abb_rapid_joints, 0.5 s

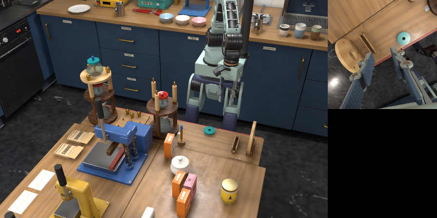R joints -22 22 -2 92 -1 65 37, 506 172 269, 4 -2 -100, -28 -96 1, 38. Torso joints 422. Base. Camera 1775 402 1172, -74 -31 -60, -37 93 -3
MoveAbsJ [-22.0,21.5,-1.6,92.2,-1.2,64.7,37.1], vmax, fine, tool0;
g_MoveTo 38.2;
Set_torso [421.7];
Set_base [0.0,0.0,0.0];

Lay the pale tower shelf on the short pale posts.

MoveAbsJ [-28.8,34.3,3.9,80.1,-2.6,65.5,33.2], vmax, fine, tool0;
Set_base [0.0,0.2,0.0];
